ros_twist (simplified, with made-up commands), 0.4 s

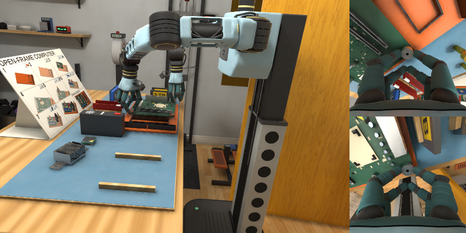R 297 -136 57, -9 3 -100, -32 -95 0, 18, tips 19 -17 130, 19 17 130, -19 7 127, -19 -7 127. L 506 42 57, 6 -5 -100, 66 75 0, 19, tips 18 17 131, 19 -19 131, -19 -8 128, -19 5 127. Base. Camera 289 1030 396, 1 -94 -35, -100 -4 6

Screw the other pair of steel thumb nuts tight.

right_twist: {linear: {x: 0.006, y: 0.006, z: 0.000}, angular: {x: 0.00, y: 0.00, z: -0.48}}
right_gripper: {position: 0.005}
right_thumb: {thumb_x: -0.001, thumb_y: -0.017, thumb_z: 0.005}
right_index: {index_x: 0.000, index_y: 0.024, index_z: 0.008}
right_middle: {middle_x: 0.000, middle_y: 0.005, middle_z: 0.002}
right_ring: {ring_x: 0.000, ring_y: -0.003, ring_z: 0.001}
left_twist: {linear: {x: -0.026, y: -0.011, z: -0.001}, angular: {x: 0.00, y: 0.00, z: -1.53}}
left_gripper: {position: 0.005}
left_thumb: {thumb_x: 0.000, thumb_y: 0.000, thumb_z: 0.000}
left_index: {index_x: 0.000, index_y: -0.005, index_z: 0.001}
left_middle: {middle_x: 0.000, middle_y: 0.000, middle_z: 0.000}
left_ring: {ring_x: 0.000, ring_y: 0.000, ring_z: 0.000}
cmd_vel: {linear: {x: 0.000, y: 0.000}, angular: {z: 0.000}}
